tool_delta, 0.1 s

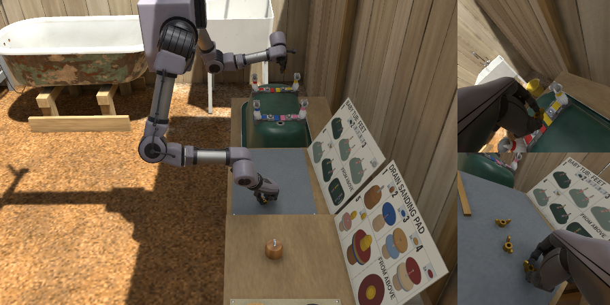R 109 1096 1138, 0 100 0, 85 0 53, 1, tips 14 35 123, 21 59 125, 5 44 68, -11 40 60, -27 38 55. L 254 943 1948, 0 100 0, -27 0 -96, 2, tips 15 -35 124, 21 -59 125, 5 -45 63, -12 -43 56, -28 -40 51. Base. Camera 1111, -2 60 80, 100 3 0

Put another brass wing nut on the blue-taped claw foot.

R500500496500500500499t503513496i499488496m500500498r500500498l500501498 L500500500500500500499t503485495i499515494m500500500r500501500l500500500
